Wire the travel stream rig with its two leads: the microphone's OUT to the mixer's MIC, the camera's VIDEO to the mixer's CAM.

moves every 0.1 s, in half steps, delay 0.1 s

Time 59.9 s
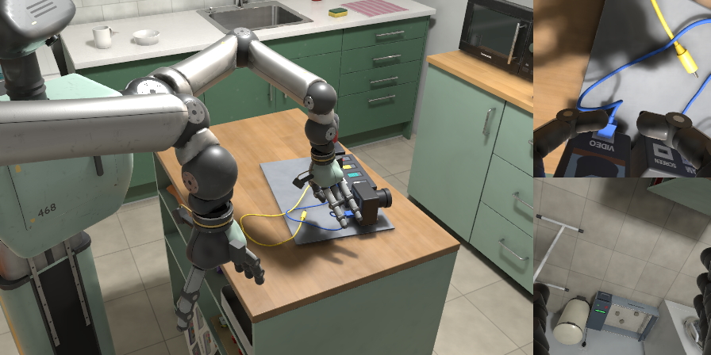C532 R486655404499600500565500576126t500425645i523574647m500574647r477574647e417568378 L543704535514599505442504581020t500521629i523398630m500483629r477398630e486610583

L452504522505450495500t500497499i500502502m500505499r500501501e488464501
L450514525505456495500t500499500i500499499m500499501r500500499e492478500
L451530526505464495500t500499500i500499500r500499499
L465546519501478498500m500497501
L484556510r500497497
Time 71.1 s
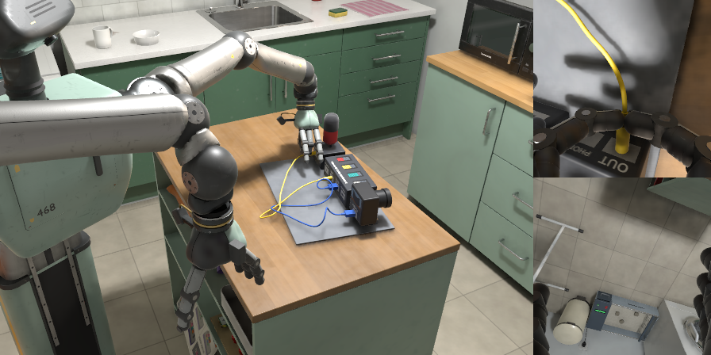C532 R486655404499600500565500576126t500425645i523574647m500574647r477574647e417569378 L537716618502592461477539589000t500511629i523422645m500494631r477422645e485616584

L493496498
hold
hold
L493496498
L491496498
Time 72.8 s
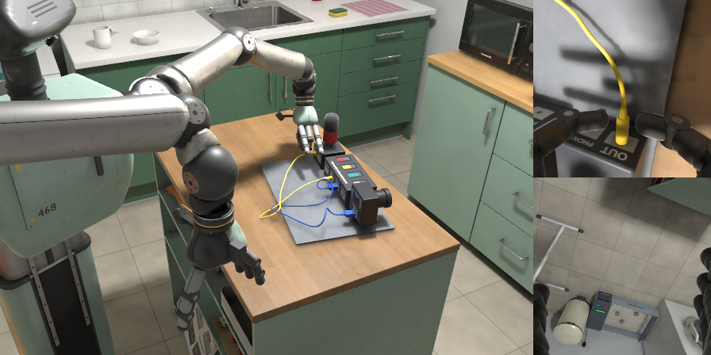C532 R486655404499600500565500576126t500425645i523574647m500574647r477574647e416569377 L536712619502592461477539589020t500520629i523397629m500482630r477402633e484612585

L447436493
L435440479508498498500r500494494
L430448466517498496500t500499500
L430454459525496494500r500496496
L431456461528496495500r500496496
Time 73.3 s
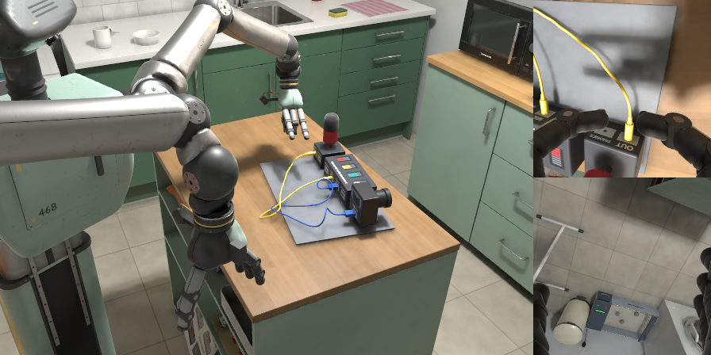C532 R486655404499600500565500576126t500425645i523574647m500574647r477574647e416569377 L520695615505595470477530592021t500520629i523397629m500482630r477401632e460585586

L433458461528496495500
L438462466524496496500r500496496
L455472476516498496500e482428451
L471480484508500498500e545420431
L483488490e547448449
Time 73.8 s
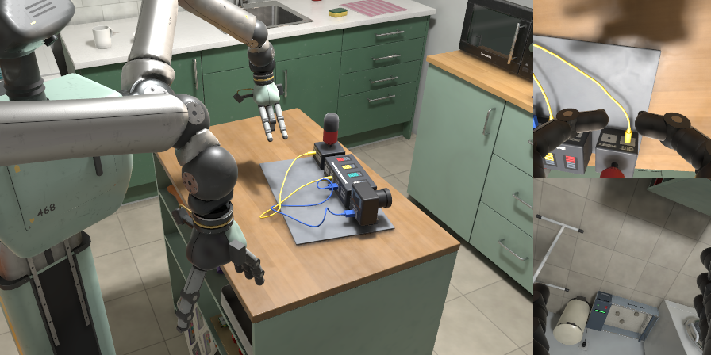C532 R486655404499600500565500576126t500425645i523574647m500574647r477574647e417569378 L506686608510599491475512596020t500520629i523397629m500482630r477402633e445569579

Lr500496496
hold
hold
hold
L498498499r500496496
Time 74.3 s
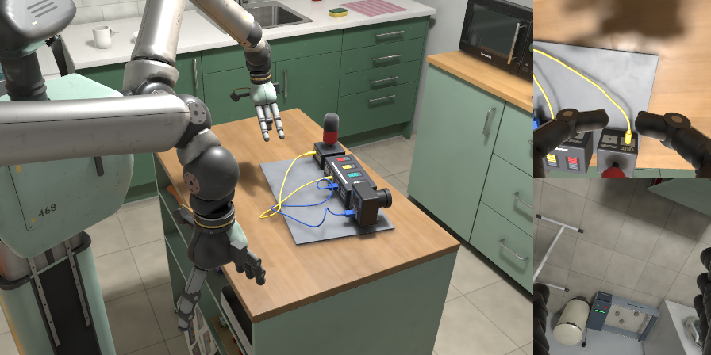C532 R486655405499600500565500576126t500425645i523574647m500574647r477574647e417568378 L504685607510599492475511596020t500520629i523397629m500482630r477402633e451562572

L506500484
L519502460e525490484
L529504435502500500500e542478469
L539506414504500499500r500496496e552476460
L545506405504500499500e552478460
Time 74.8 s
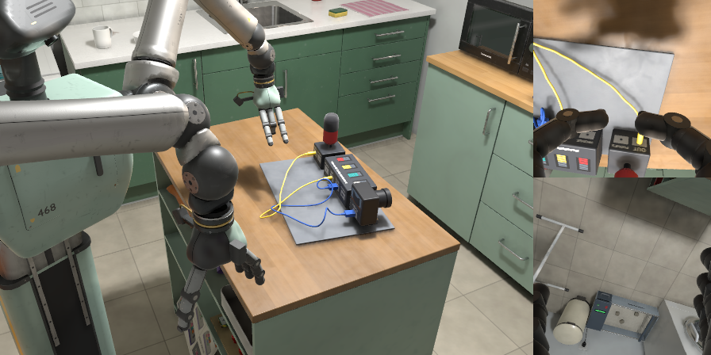C532 R486655404499600500565500576126t500425645i523574647m500574647r477574647e417569378 L508686599510599492475510596020t500520629i523397629m500482630r477402634e455560568

L544506403504500499500e538488472
L546506402e529496483
L546508404503500497500r500496496e532502486
L549510406e538508489
L553512407502500500500e536526514
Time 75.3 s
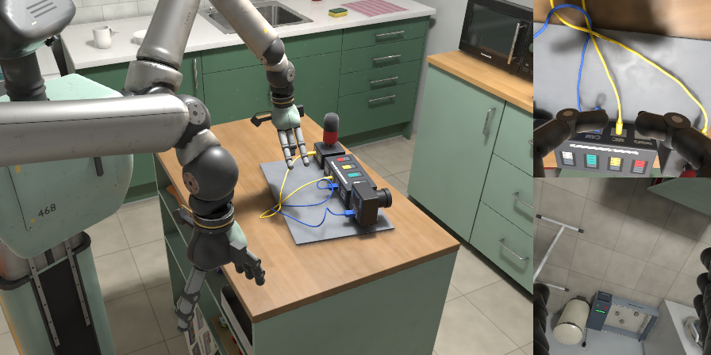C532 R486655404499600500565500576126t500425645i523574647m500574647r477574647e417569378 L523689570511599497475506597020t500520629i523397629m500482630r477403634e468557560

L560516411502500500500e537546534
L569518419503500497500r500496497e553550524
L571522427e572544501
L575524426
L574534430r500496496
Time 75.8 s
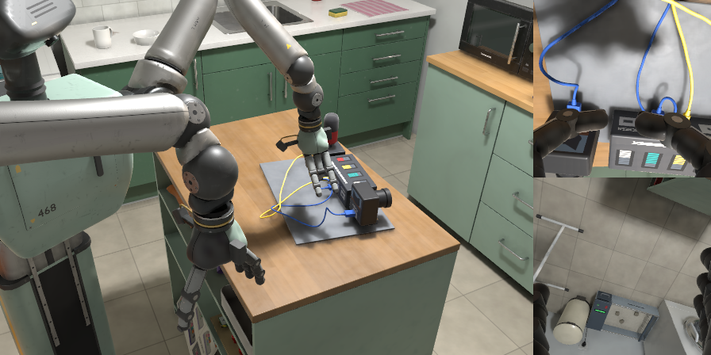C532 R486655404499600500565500576126t500425645i523574647m500574647r477574647e417568378 L541694548511599499475504597020t500520629i523397629m500481630r477401633e483568563

L568550440
L552560458r500496497
L526560481r500498498
L507552496r500496497e533544498
L498540500r500498498
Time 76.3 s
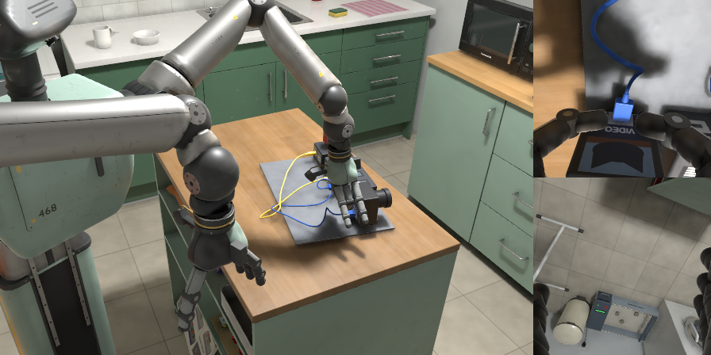C532 R486656404499600500565500576126t500425645i523574647m500574647r477574647e417568378 L555707536511599499475503597020t500520629i523397629m500481630r477399631e498582562

L496528501r500499499
L498520499
L498512499r500498498
L498504500
hold
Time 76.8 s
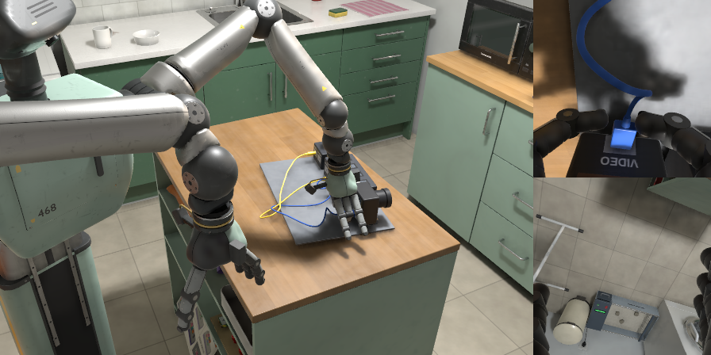C532 R486655404499600500565500576126t500425645i523574647m500574647r477574647e416568378 L555716536512599499475504597020t500520629i523397629m500481630r477399631e501588562

hold
hold
L498500500t500497500m500503500r500498498
L500502500t500496500m500505500
Lt500496500
Lt500496500m500505500
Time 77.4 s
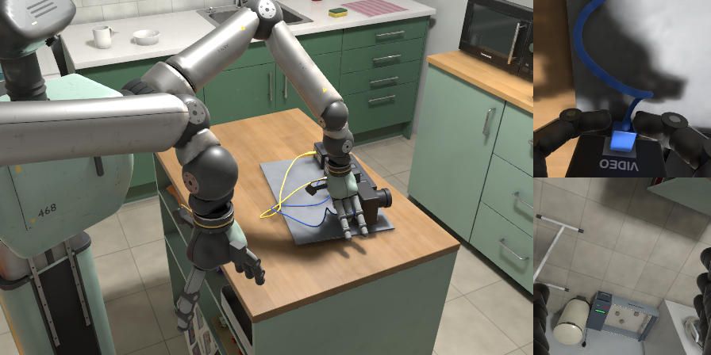C532 R486655404499600500565500576126t500425645i523574647m500574647r477574647e416568378 L556716536511599499475504597013t500517629i523397629m500485630r477400631e501589562

Lm500505500
Lt500497500m500505500
Lt500502500m500505500
Lm500505500
Lm500505500
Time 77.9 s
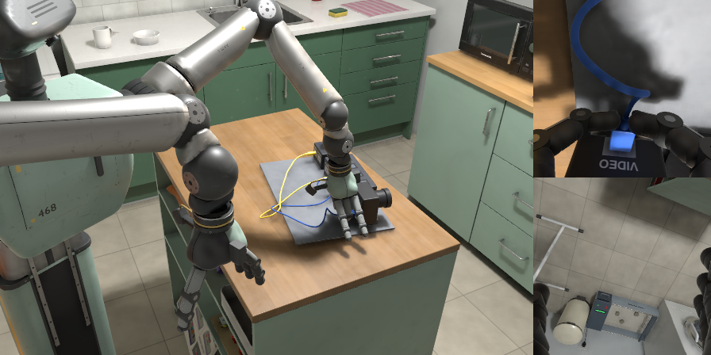C532 R486655404499600500565500576126t500425645i523574647m500574647r477574647e416568377 L556716536512599499475504597005t500515629i523397629m500492631r477400632e501589562

Lt500497499m500502499r500498498
L502498500t500493498i500503502m500506496r500500499
L506498501t500489495i500506505m500511492r500503502
L510498500t500489494i500506505m500514490r500505504
L515496501t500490495i500506505r500505504
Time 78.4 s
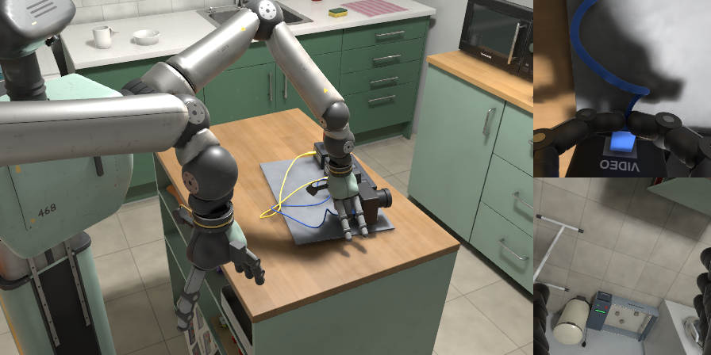C532 R486655404499600500565500576126t500425645i523574647m500574647r477574647e417568378 L556717536511599499475504597000t500512628i523402633m500495629r477406636e502590562

Li500506505m500514491r500503502
Li500507505r500502502
Lt500490495i500507505r500502501
hold
L511494501i500503502
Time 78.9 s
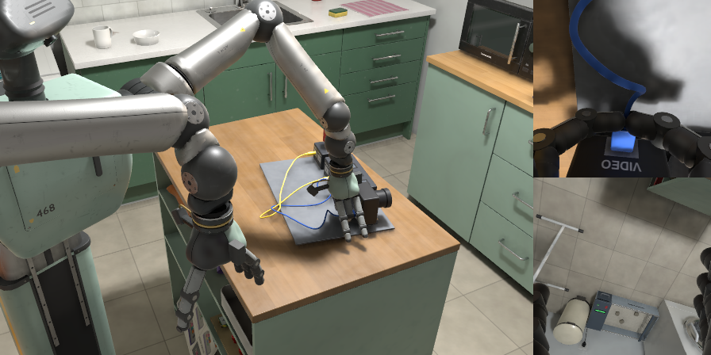C532 R486655404499600500565500576126t500425645i523574647m500574647r477574647e417568378 L556717536511599499475504597000t500512628i523410640m500495630r477411640e502590562

L502494501t500495497i500498499m500507495r500497498
L496494499t500504500i500493495m500495499r500488492
L496496499500500500500t500510502i500486489m500486501r500482486
L496494499t500511501m500484501r500485488
L494486501t500511501i500493494r500491492
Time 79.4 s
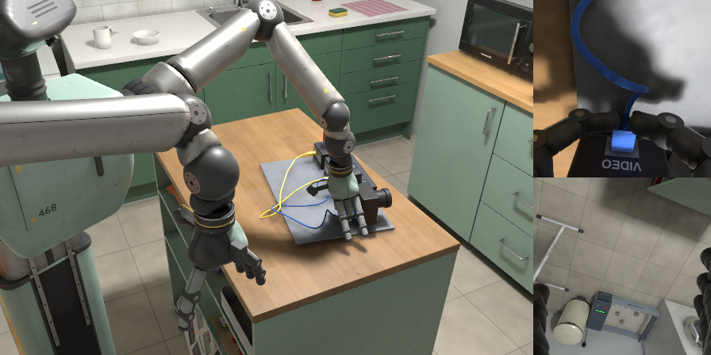C532 R486656404499600500565500576126t500425645i523574647m500574647r477574647e417568378 L556716536511599499475504597016t500518629i523401632m500484630r477402633e502589562

L494476499i500497497m500495500r500496496
L491458498t500502500r500496496
L487440499r500498498
L474428502e465442492
L454422505t500499500e450432496
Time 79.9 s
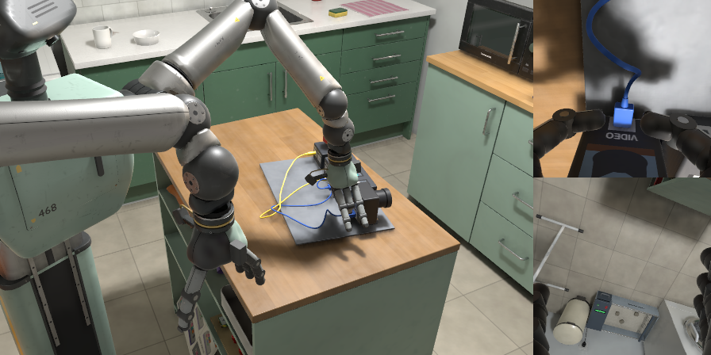C532 R486655404499600500565500576126t500425645i523574647m500574647r477574647e416568377 L555706536511599499475504597027t500524629i523398629m500479630r477402633e498583562

L431436513500498500500r500495495e439438505
L416458519499496502500e436452509
L410468520499492502500e436458509
L411472522499488502500e431472521
L409472522499486504500e418494545
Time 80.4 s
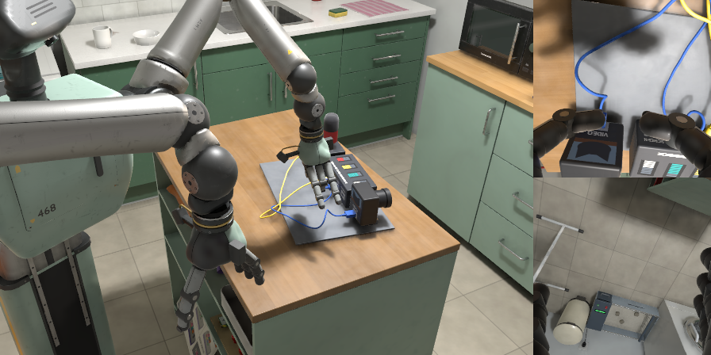C532 R486655404499600500565500576126t500425645i523574647m500574647r477574647e417568378 L532692541511599499469504595026t500523629i523398629m500479630r477402633e476565565

L406472521499486504500e411514557
L408472520501488504500e406524560
L418476518501490504500e414532554
L439482513499492502500e434532541
L463488507e461526524
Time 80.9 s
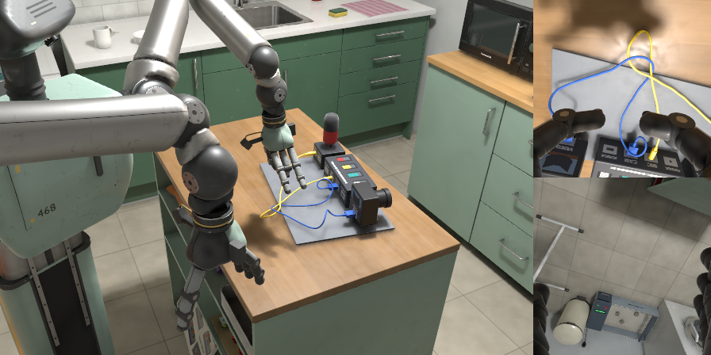C532 R486655404499600500565500576126t500425645i523574647m500574647r477574647e417568378 L510686546509600499459505591026t500523629i523398629m500479630r477402633e451571580

L480494503e484516512
Le500506502
hold
hold
hold
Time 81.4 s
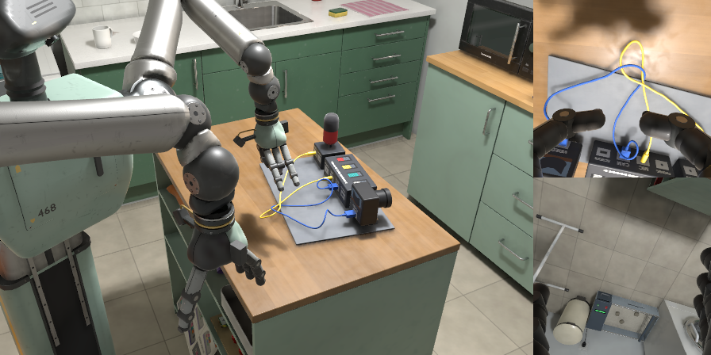C532 R486656404499600500565500576126t500425645i523574647m500574647r477574647e417569378 L508685546508600499459504591026t500523629i523398629m500479630r477402633e448573581

hold
hold
hold
hold
hold
